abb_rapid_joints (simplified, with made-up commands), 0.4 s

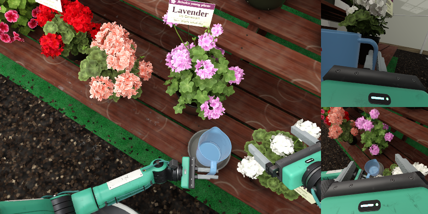R joints 46 51 -21 112 -95 75 -13, 613 -249 746, 48 64 -60, 81 -58 3, 110. L joints 10 -7 -33 69 -57 35 -125, 551 -197 392, 44 -88 19, -89 -46 -4, 10. Torso joints 256. Camera 317 -102 1348, 34 21 -92, 53 -85 0
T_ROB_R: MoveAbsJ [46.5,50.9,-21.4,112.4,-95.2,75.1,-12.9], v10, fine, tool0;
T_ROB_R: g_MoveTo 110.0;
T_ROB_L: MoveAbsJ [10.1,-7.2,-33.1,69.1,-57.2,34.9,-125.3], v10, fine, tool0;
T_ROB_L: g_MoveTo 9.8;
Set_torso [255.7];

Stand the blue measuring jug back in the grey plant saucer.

T_ROB_L: MoveAbsJ [11.0,-8.3,-31.2,64.7,-56.1,37.8,-128.7], v50, fine, tool0;
T_ROB_L: g_MoveTo 0.0;
